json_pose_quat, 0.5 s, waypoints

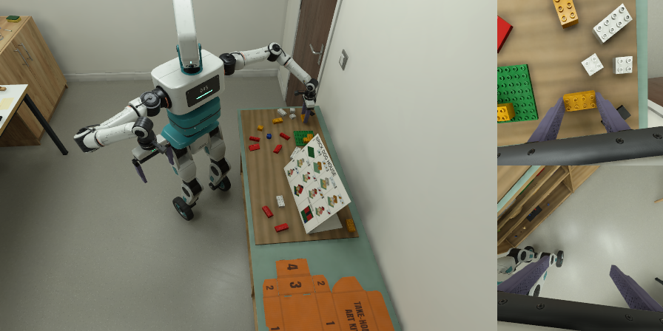R 304 -402 332, 0 0 -100, 0 -100 0, 128. L 370 631 38, 0 0 -100, -77 64 0, 62. Base. Camera 1095 -690 1336, -42 46 -78, 71 70 3
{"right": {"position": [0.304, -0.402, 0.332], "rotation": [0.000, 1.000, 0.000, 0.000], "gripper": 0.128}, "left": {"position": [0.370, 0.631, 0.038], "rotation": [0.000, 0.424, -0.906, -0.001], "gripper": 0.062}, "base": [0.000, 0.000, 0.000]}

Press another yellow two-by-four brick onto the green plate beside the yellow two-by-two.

{"left": {"position": [0.400, 0.601, 0.102], "rotation": [0.002, 0.648, -0.761, 0.001], "gripper": 0.052}}
